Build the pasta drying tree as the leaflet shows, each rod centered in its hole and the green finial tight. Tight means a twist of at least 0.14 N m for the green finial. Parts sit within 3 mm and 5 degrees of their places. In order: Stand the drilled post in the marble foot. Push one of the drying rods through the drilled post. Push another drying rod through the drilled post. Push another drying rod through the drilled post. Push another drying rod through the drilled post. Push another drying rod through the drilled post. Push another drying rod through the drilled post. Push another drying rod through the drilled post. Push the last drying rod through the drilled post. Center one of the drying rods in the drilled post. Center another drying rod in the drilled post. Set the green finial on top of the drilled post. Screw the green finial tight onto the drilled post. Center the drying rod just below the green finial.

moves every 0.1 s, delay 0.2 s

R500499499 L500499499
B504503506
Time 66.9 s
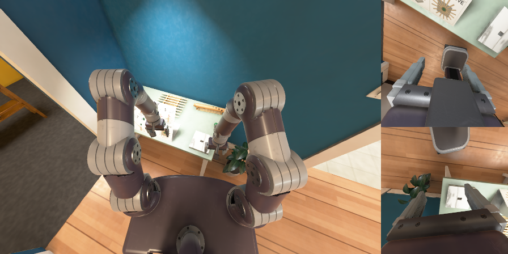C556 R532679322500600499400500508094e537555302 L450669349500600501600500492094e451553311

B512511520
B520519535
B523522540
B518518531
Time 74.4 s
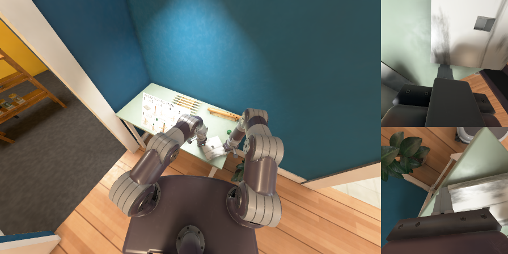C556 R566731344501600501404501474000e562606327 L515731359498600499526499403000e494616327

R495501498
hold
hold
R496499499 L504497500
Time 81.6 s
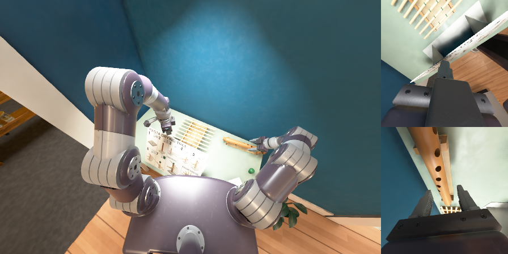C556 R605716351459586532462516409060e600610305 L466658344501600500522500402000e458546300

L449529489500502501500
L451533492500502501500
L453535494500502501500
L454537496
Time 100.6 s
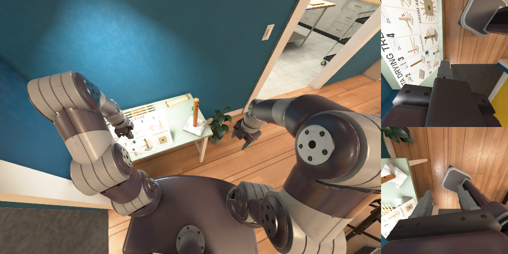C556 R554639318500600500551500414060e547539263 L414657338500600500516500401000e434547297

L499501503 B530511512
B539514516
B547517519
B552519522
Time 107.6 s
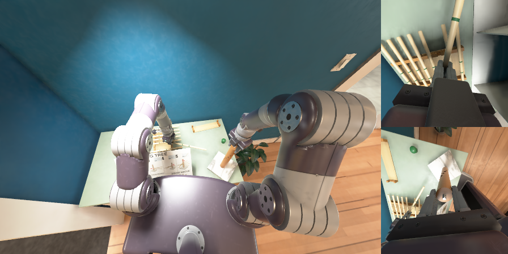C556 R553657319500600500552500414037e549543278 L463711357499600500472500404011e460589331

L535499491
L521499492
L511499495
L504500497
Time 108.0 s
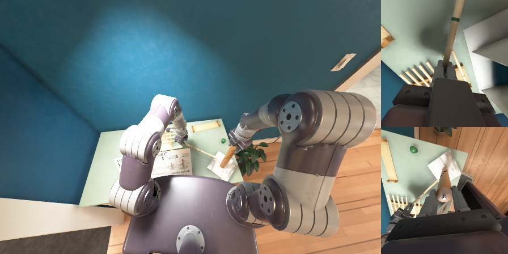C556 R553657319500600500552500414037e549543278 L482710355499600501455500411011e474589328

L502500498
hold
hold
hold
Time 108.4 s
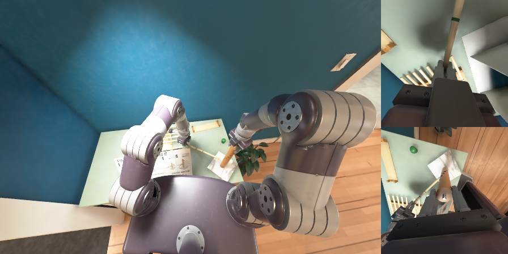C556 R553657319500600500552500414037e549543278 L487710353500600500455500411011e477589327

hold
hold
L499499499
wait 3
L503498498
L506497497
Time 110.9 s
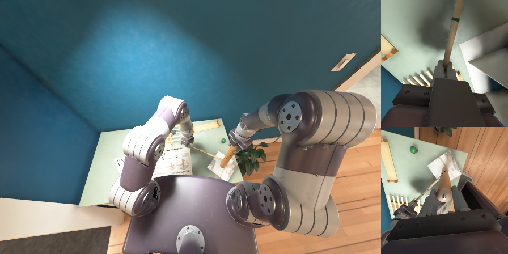C556 R553657319500600500552500414037e549543278 L492710351500600500455500411011e480589325

L534500483
L537499481
L539499480
L540499480
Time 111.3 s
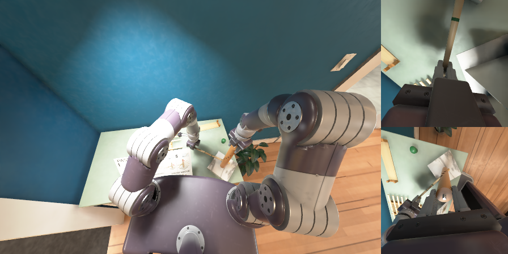C556 R553657319500600500552500414037e549543278 L504711345500600500455500411011e489589321

L539499480
L533499483
R499500499500501500500 L524500487
R499500499500503500500 L514499495500503499500
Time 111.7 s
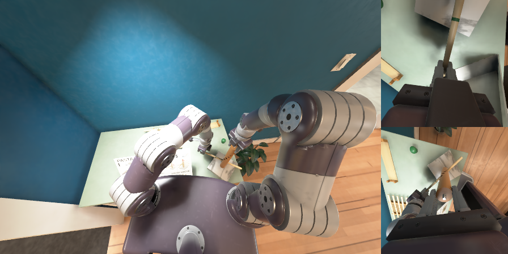C556 R553657319500600500552500414037e549543278 L521711336500600500455500411011e500591314

R499500499500505500500 L506499502500505499500
R498499499500507500500 L503500505500506500500
R498499499500508500500 L503499507500507500500
R499499499500510500500 L504499508500509499500
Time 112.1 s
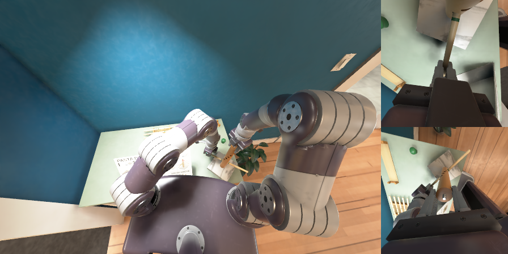C556 R553657319500600500550500413037e548543278 L528711334501600500452500412011e503592311

R499499499500512500500 L506499510501511499500
R499499499500513500500 L508499511501513499500
R499499498500514500500 L509499512501514500500
R498499498500514501500 L510499512501515500500
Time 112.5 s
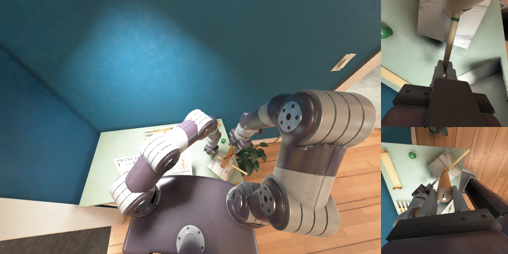C556 R553657319500600500538500408037e548543278 L530711337500600499442499418011e504594313

R498499498500513501500 L510499511501514499500
R498499499500510500500 L508499509501511499500
R498499499501505500500 L504499506501507499500
R498499498500499500500 L500499502501501499500
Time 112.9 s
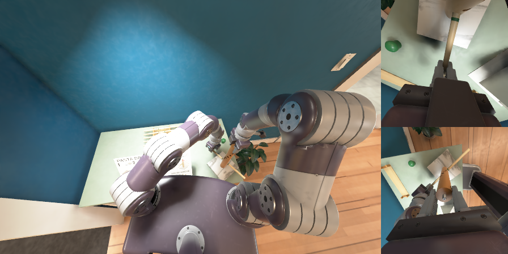C556 R553657319500600500515500401037e548543278 L535711342500600498425499434011e505598314

R498499498500496500500 L497498499501497499500
hold
hold
hold
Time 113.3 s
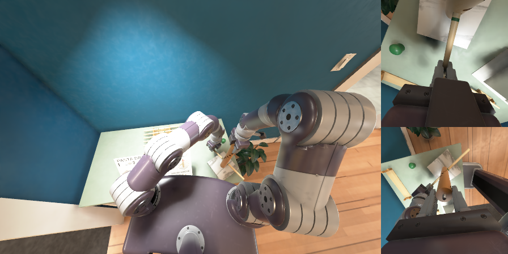C556 R553657319500600500512500401037e548543278 L536711343501600499423500436011e505598314

L499499500501500500512
R499500499500498500500
hold
hold
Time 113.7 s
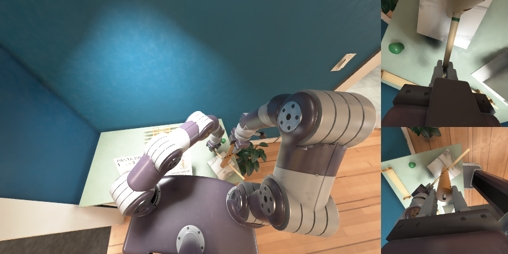C556 R553657319500600500513500401037e548543278 L536711343500600499424500435023e505598314

L499493499
L499483500
L493474500500499500500
L482469501499498500500
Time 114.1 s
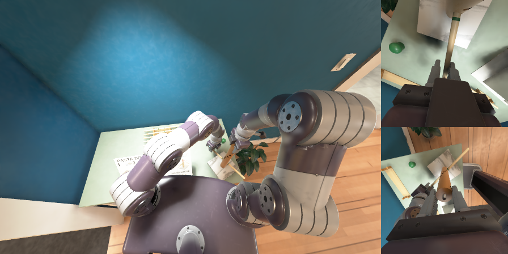C556 R553657319500600500514500401037e548543278 L536710343500600500424500435023e505597314

L468471504498495500500
L453478508498490501500
R499501499 L444487509497487501500
L440494508496484501500
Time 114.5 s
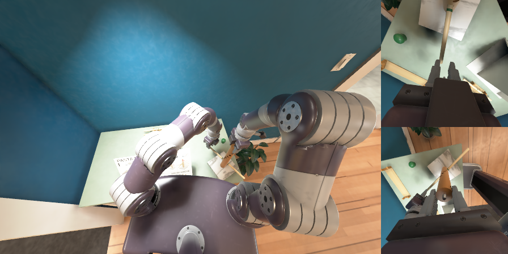C556 R553657319500600500514500401037e548543278 L528698344501600499426500432023e499585314

L440500507496482501500
L439504506495481502500
L439506504495480502500
L439507502495480502500
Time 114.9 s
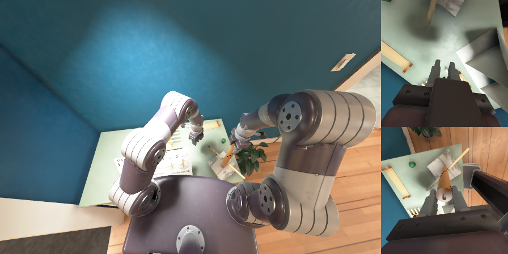C556 R553657319500600500514500401037e549543278 L503695348501600494444496417023e484578320

L440507501495480502500
L440508499495480503500
L440509498495480503500
L439509498496481503500
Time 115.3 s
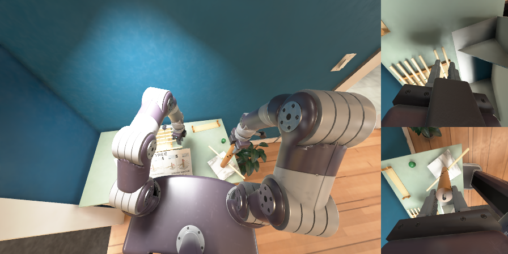C556 R553657319500600500514500401037e549543278 L477697350503599486471488405023e467579326

L439509497496483503500
L440510497496485503500
L441512498497487504500
L442514498498489504500
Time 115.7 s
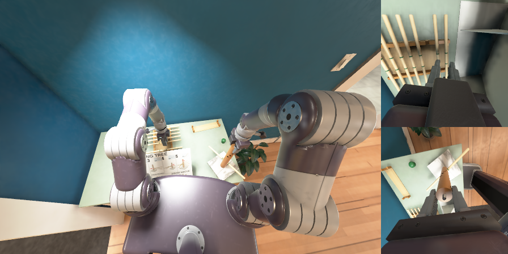C556 R554657319500600500514500401037e549543278 L451701350505598480499480402023e449583330

L444519497499492503500
L449525496
L462527495
L481526494
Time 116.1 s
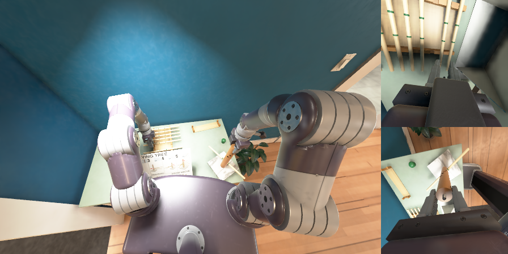C556 R554657319501600500514500401037e549543278 L425708350505597477516477404023e432591331

L494520495
L499511496
hold
hold
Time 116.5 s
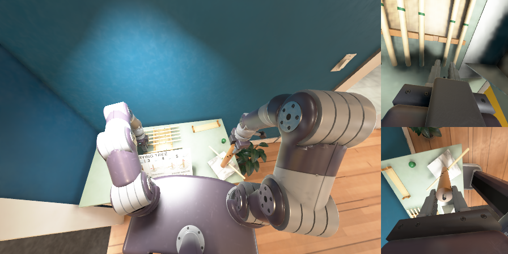C556 R554657319501600500514500401037e549543278 L415719348504597477517477404023e424602331

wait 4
L501499499
hold
hold
L502511496
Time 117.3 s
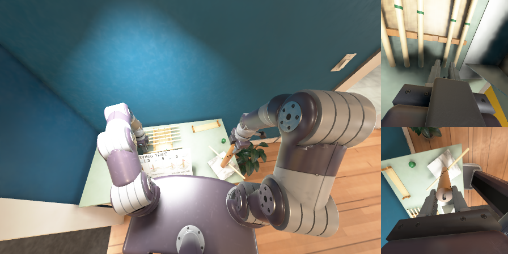C556 R554657319501600500514500401037e549543278 L415720348504597478517477404023e424602331

L503522493
L502525493
L501521494
L501513496
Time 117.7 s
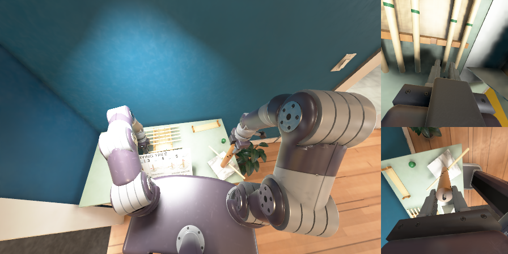C556 R554657319500600500514500401037e549543278 L415727346504597477517477404023e424607331

L501504498
L501500499
hold
hold
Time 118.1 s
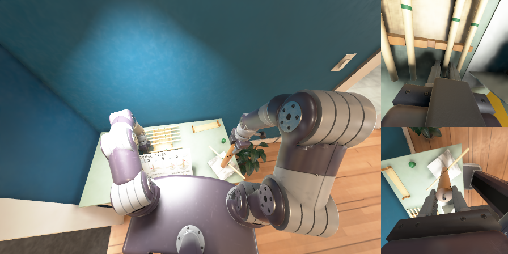C556 R554657319500600500514500401037e549543278 L416732345504597478517477404023e424612331

hold
L500499499500500500477
hold
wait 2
L501493500
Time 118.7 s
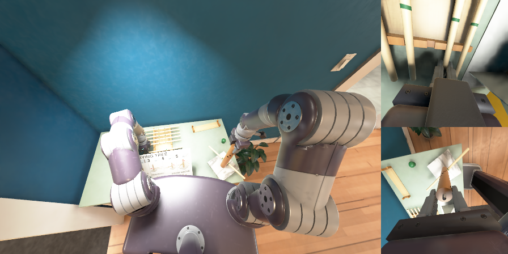C556 R554657319500600500514500401037e549543278 L416732344504597478517477404011e424612331

L501483500
L506474500
L515468501
L527468504501502499500
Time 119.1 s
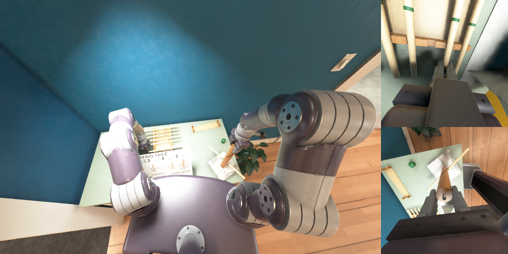C556 R554657319501600500514500401037e549543278 L416729345504597478517477404011e424609331

L540471508502505499500
L549476511503509498500
L553481511505513497500
L555484512507517497500
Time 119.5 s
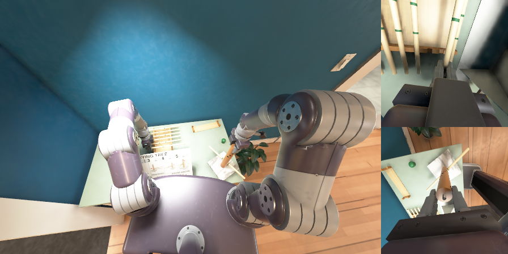C556 R554657319501600500514500401037e549543278 L427715347503598480513480403011e433595331

L556486512507520498500
L556488510507521498500
L557489509507520498500
L556491506506517499500
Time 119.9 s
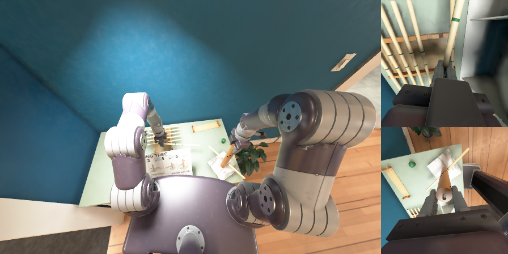C556 R554657319500600500514500401037e549543278 L451708352501599488489488401011e450587331

L556493501505515499500
L548495496504511499500
L536497492502506499500
L522499492
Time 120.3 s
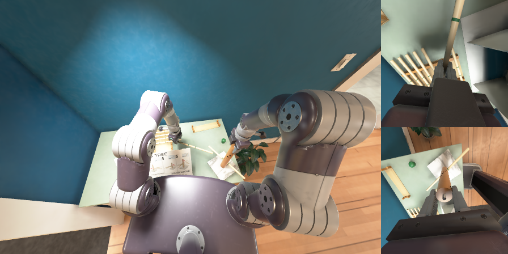C556 R553657319500600500514500401037e549543278 L472705355500600496465496406011e468584327

L511500495500501499500
L505499498
L502499499
hold
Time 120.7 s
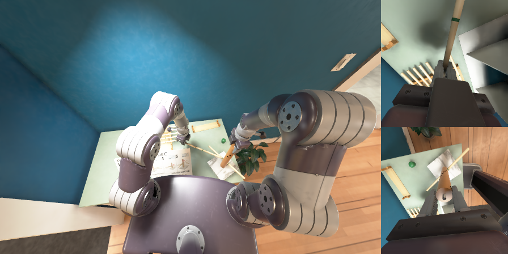C556 R553657319500600500514500401037e549543278 L486704352500600499457499410011e475583325

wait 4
L499500499
hold
hold
L500499499
L501499499
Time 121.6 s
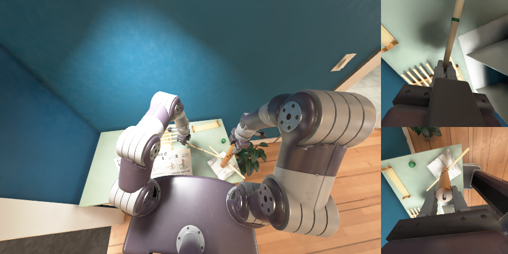C556 R553657319500600500514500401037e549543278 L487704352501600499457499410011e475583325

L504499499
L506498498
L506499497
L505499497
L504499498
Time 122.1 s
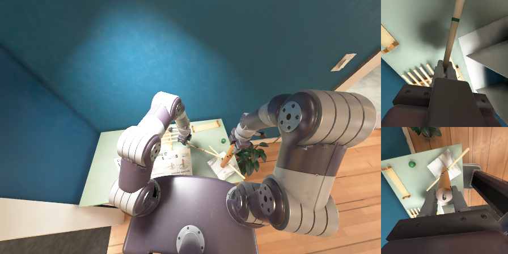C556 R553657319500600500514500401037e549543278 L488704352500600499457499410011e477583324

L502499498
L501499498
L501499499
L502499499
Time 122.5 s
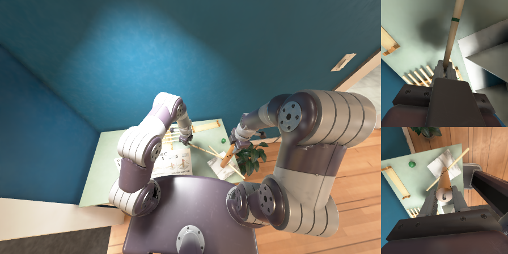C556 R553657319500600500514500401037e549543278 L490703351500600499457499410011e478583324

L502499498
L503500498
L504500497
L503499497
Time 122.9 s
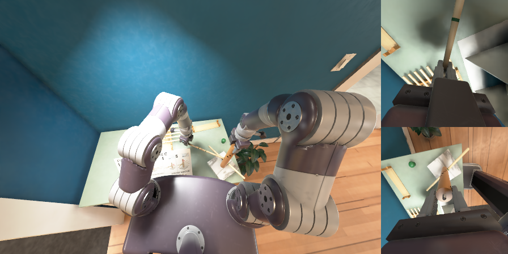C556 R553657319500600500515500401037e549543278 L491703350500600499457499410011e478583324

L502499498
hold
hold
hold
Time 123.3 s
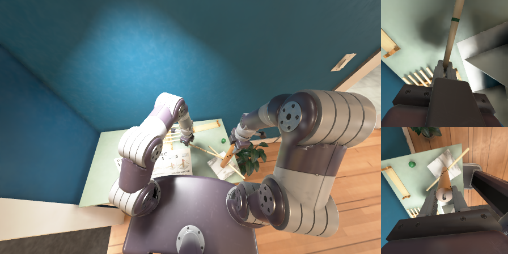C556 R553657319500600500514500401037e549543278 L492704350500600499457499410011e479583323

L508499494
L518499489500499500500
L527499485
L533499483
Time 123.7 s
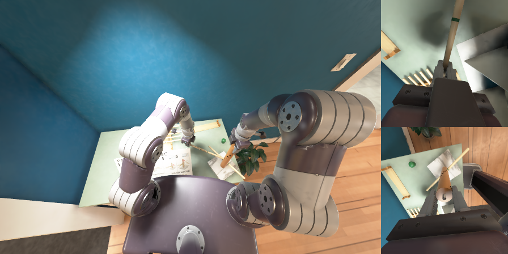C556 R554657319500600500514500401037e549543278 L495704348500600499457499410011e481583322

L537499482
L539500482
L539500481
L538499481
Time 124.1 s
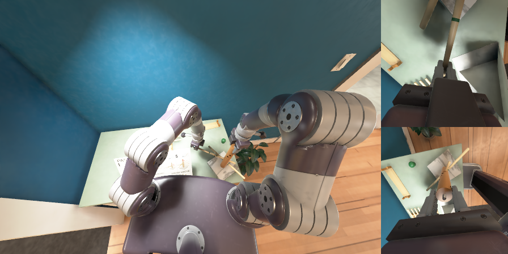C556 R553657319500600500514500401037e549543278 L510703341500600499458499409011e490583317

L532499484
R499501499500501500500 L525499488
R499501499500503500500 L514499495500502499500
R499501499500505500500 L506500502500505499500
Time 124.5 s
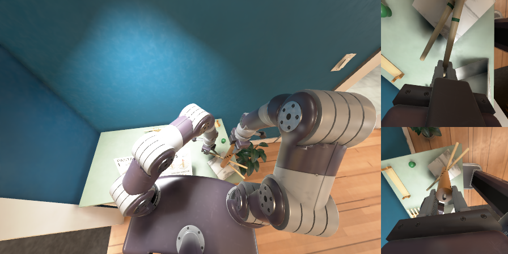C556 R553657319500600500514500401037e548543279 L525704334500600499458499409011e500585311

R498501499500507500500 L503500506500507499500
R498501499500508500500 L503499507500508500500
R499500499500510500500 L504499509501509500500
R498500498500512500500 L507499512501512499500
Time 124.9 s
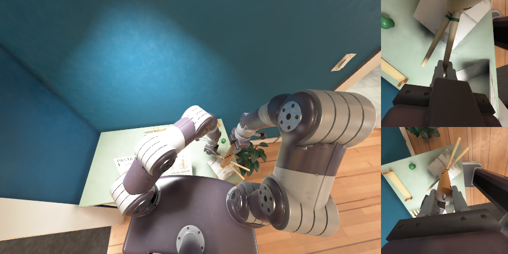C556 R553657319500600500508500400037e549543279 L529704334501600499452499412011e502587310

R498500498500514500500 L508499513501514499500
R498500498500514501500 L510498514501515500500
R498500499500515501500 L511498514501515500500
R498500499500514500500 L511499513502514499500
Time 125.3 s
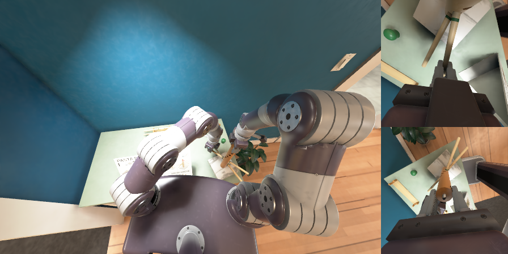C556 R553657319501600500490500400037e548543279 L531704338500600498438499421011e502589312

R498500498500510500500 L509499510502511499500
R498500498500505501500 L505499506501507499500
R497500498500500501500 L501498502501501499500
R497500498500497500500 L498498500502497500500
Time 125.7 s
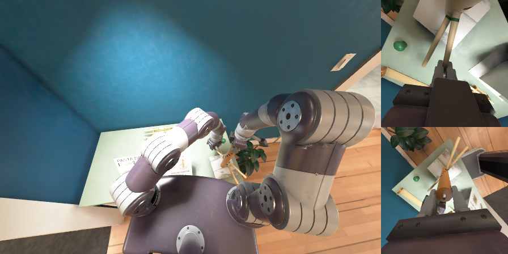C556 R554657319500600500470500405037e548543279 L536704342500600498423498436011e504593313

R498500498500496500500 L498498500
hold
hold
R499500499500499500510 L499499501500499500512
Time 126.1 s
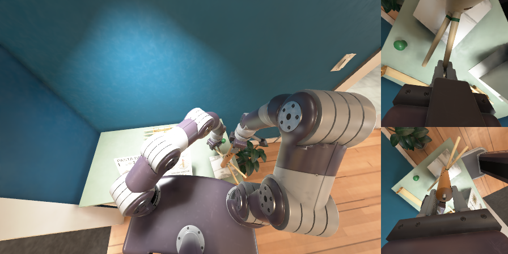C556 R553657319500600500472500404037e549543279 L536704342500600499425499434011e504592313

hold
R498500499
hold
L499497498
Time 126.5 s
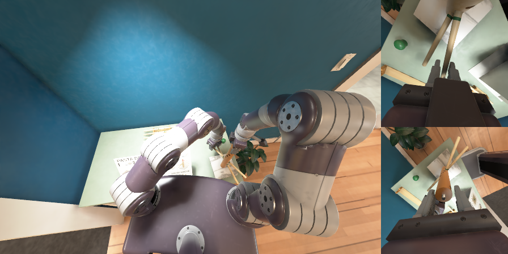C556 R553658319500600500472500404047e549543278 L536704343500600499425499434023e504592313

R499499499 L499488499
L497479500
L488473501
R499499499500498500500 L476471503500498500500
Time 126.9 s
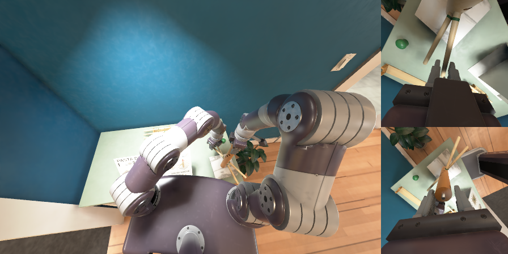C556 R553658319500600500473500404047e548543278 L535700343500600499425499434023e503590312

R499499499500491500500 L460476506499494500500
R498499499500482500500 L448485508498491500500
R499499500500474499500 L441495507497488500500
R499499500500470499500 L441502505497486501500
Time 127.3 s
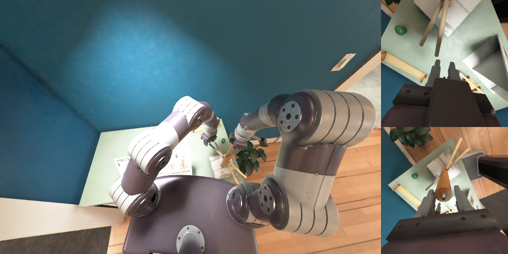C556 R553658319500600500483500402047e548543279 L522690345501600498429499429023e496579313

R499499499500468500500 L440506503497484502500
R500499499500469500500 L440509500496483502500
R500499499500474499500 L440510497496482502500
R499500499500480499500 L441510496496482502500
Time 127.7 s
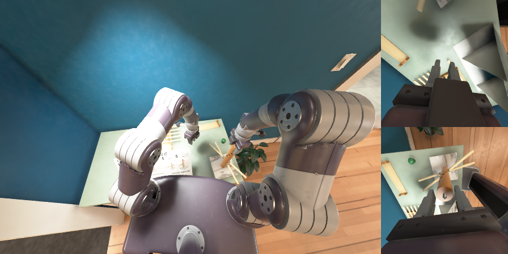C556 R553658319500600500529500404047e549543279 L497691348501600493447495416023e481574318

R499500499500489500500 L441511494496482502500
R500499499 L440512493496481502500
L441511494496482502500
R500499499501500500500 L442511493496482503500
